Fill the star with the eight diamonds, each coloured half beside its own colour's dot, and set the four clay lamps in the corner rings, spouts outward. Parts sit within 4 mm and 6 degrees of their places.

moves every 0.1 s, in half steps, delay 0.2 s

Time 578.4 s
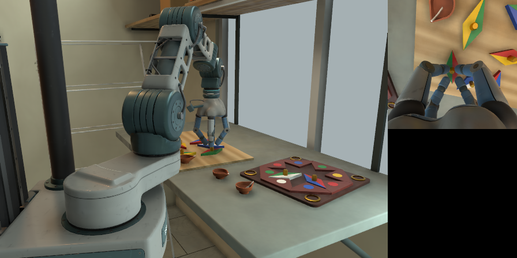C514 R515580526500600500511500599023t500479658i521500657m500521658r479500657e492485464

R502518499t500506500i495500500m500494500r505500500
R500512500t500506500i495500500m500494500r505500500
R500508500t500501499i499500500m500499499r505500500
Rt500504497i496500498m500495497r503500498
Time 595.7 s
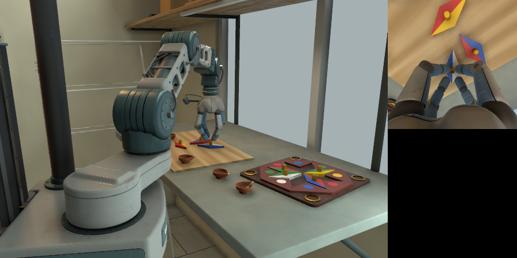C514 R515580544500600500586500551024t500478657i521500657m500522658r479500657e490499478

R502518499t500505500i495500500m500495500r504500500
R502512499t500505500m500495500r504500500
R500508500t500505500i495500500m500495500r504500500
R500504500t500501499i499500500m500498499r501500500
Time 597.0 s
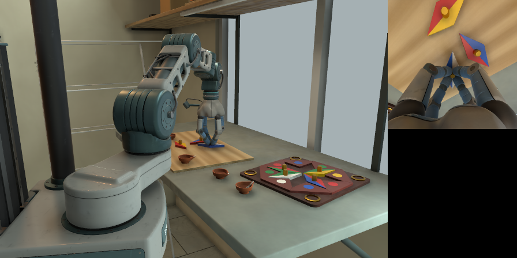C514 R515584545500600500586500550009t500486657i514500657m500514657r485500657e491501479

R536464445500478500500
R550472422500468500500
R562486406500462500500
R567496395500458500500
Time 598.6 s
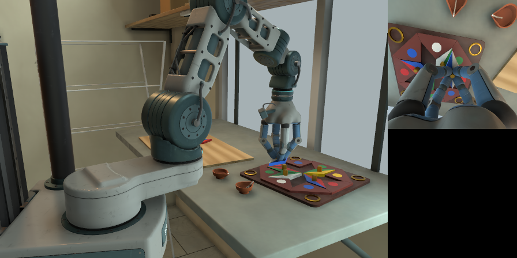C514 R563575469500600500497500600009t500486657i514500657m500514657r485500657e513476431

R528520457500482500500
R514524477499490498500
R505524492
R500518500
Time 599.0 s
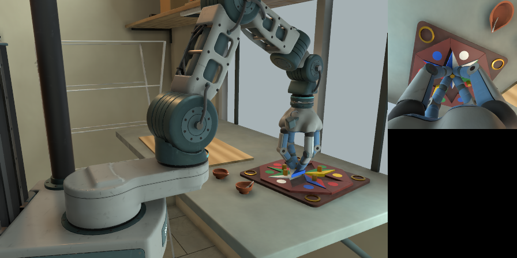C514 R571578457500600500479499598009t500486657i514500657m500514657r485500657e518477423

R500512500
R500506500
hold
hold
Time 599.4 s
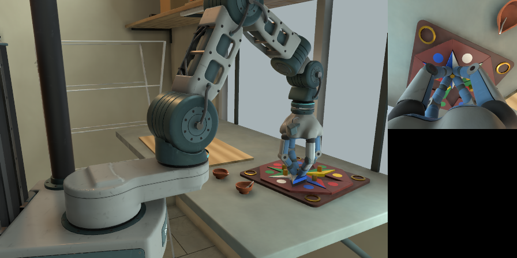C514 R571582456500600500478500598009t500486657i514500657m500514657r485500657e520478423

hold
R500504500
R498508501500502500500
R498512501
R500514500
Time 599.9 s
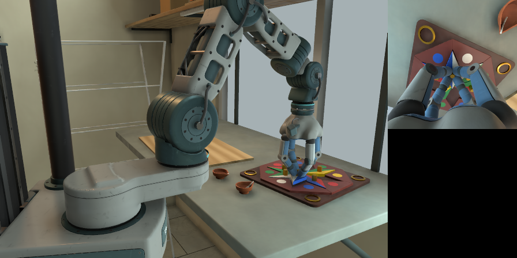C514 R571583456501600500478500598009t500486657i514500657m500514657r485500657e520478424

R500512500
R500508500
R500504500
hold
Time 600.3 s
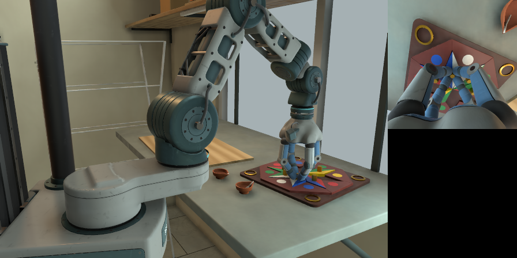C514 R571585456500600500479500598009t500486657i514500657m500514657r485500657e521479424

hold
Rt500502499i496500498m500496499r503500499
R500498500t500499500i499500500m500499500r499500500
R500496500t500498500i502500500m500502500r498500500
R500494500t500496500i504500500m500504500r496500500
R500494500t500494500i506500500m500506500r494500500
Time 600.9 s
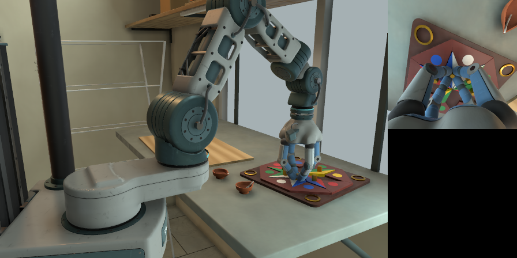C514 R571585456500600500479500598011t500485658i515500658m500515658r485500657e521479425

Rm500505500r496500500
hold
hold
hold
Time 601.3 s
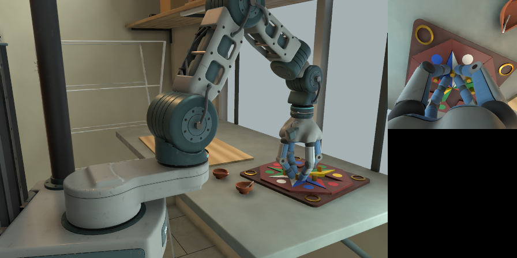C514 R571584456501600500479500598022t500479658i520500658m500520658r480500657e521478424

R499490498
R498480501
R494468509
R486464523501502502500
R473468545503506501500
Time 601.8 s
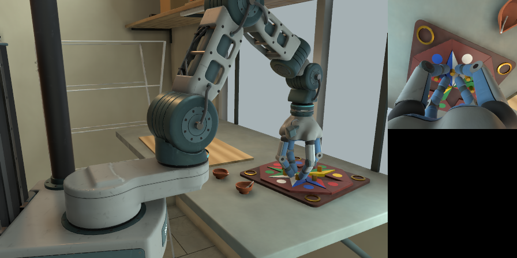C514 R571582456501600500479500598024t500478658i521500658m500521658r479500657e520478424

R462476564502510499500
R449486585502512499500
R440494601504512500500
R434500606504514500500
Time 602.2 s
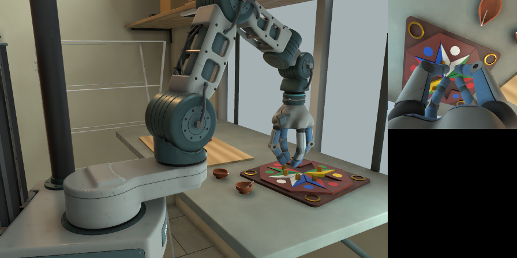C514 R566576465501600501483499599024t500478658i521500658m500521658r479500657e515476426

R434500606504514500500
R435500608504514500500
R437500607504514500500
R436500605506514499500
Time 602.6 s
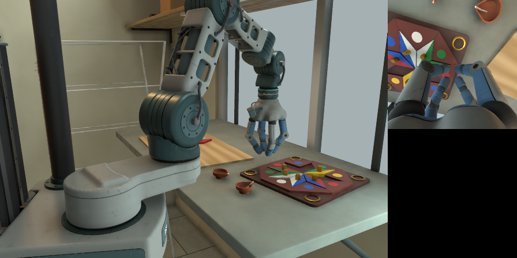C514 R553575487502600504493497600024t500478658i521500658m500521658r479500657e509477437

R436500605507514500500
R436500605506512501500
R437500607504512500500
R434500606506514499500
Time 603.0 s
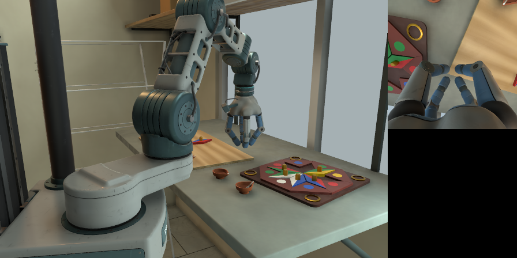C514 R539575510502600507503493600024t500478658i521500658m500521658r479500657e503480450

R434500606506514499500
R436500605507514500500
R437500607507514500500
R436500605506514501500
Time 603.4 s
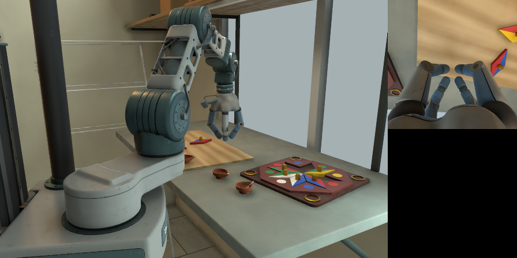C514 R526575532503600509513490599024t500478658i521500658m500521658r479500657e497487464

R437500604506512501500
R445500593506512499500
R456500577506510499500
R468506555504506500500
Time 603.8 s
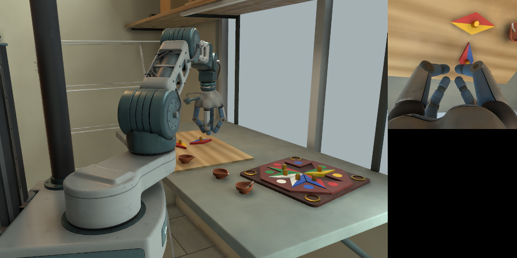C514 R513575555503599512523487596024t500478658i521500658m500521658r479500657e489499479

R483514534503504501500
R492518517
R499518506
R499514503
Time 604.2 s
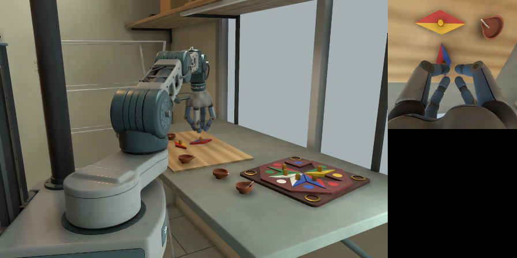C514 R505577567504599514528485595024t500478658i521500658m500521658r479500657e484513488

R501508502
hold
hold
hold
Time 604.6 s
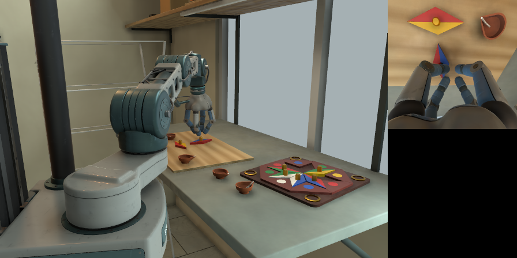C514 R505580568504599514528485595024t500478658i521500658m500521658r479500657e484515488

R503490486496498500500
R505480474489496502500
R505482466486494504500
R503494470486494504500
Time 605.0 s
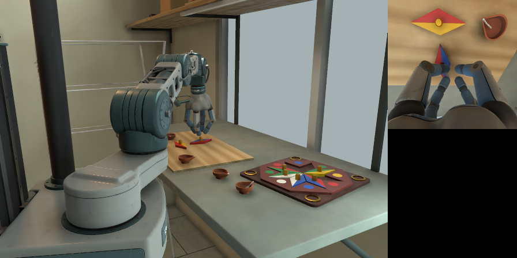C514 R505579566504599512528487595024t500478658i521500658m500521658r479500657e484515488

R502508480
R499516491
R501514497
R500510500
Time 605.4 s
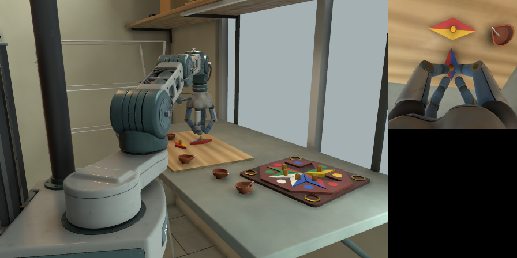C514 R506579561502600505525494597024t500478658i521500658m500521658r479500657e485515488

hold
hold
hold
hold
R502510499
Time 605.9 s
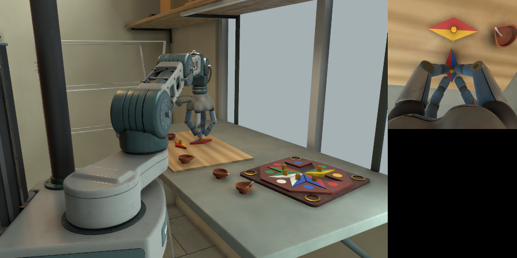C514 R506580561502600505525494597024t500478658i521500658m500521658r479500657e486514488

R501518497
R501522497
R500518500
hold
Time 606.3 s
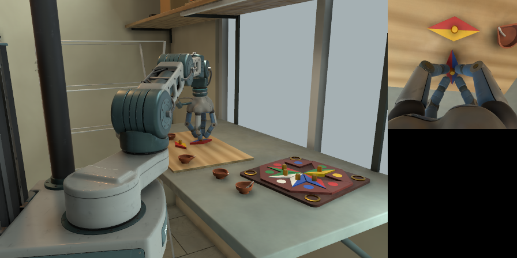C514 R506583561502600505525495597024t500478658i521500658m500521658r479500657e486514488

hold
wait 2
R500500500
R500502500t500505500i494500500m500494500r504500501
R500504500
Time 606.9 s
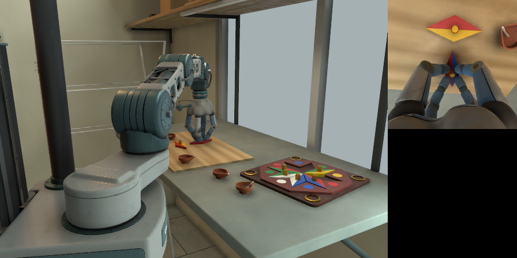C514 R506585561502600505525494597024t500478658i521500658m500521658r479500657e486515488

R500504500t500505500i494500500m500494500r505500500
R500504500t500505500i494500500m500494500r506500500
Rt500505500i496500500m500494500r506500500
Rt500501500i498500499m500498499r501500500
